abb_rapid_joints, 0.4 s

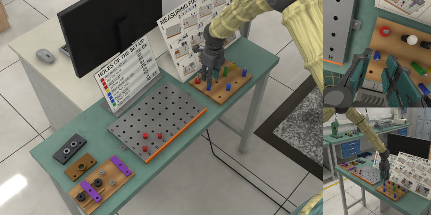R joints 122 12 -10 87 4 -34 -24, 807 -428 101, 1 0 -100, 10 -99 0, 30. Torso joints 768. Camera 136 357 1212, 48 -38 -79, -64 -77 -3
MoveAbsJ [122.4,11.8,-10.0,87.2,4.0,-34.0,-24.4], vmax, fine, tool0;
g_MoveTo 30.3;
Set_torso [767.8];

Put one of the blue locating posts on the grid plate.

MoveAbsJ [119.0,12.4,-9.1,85.9,4.1,-31.9,-24.4], vmax, fine, tool0;
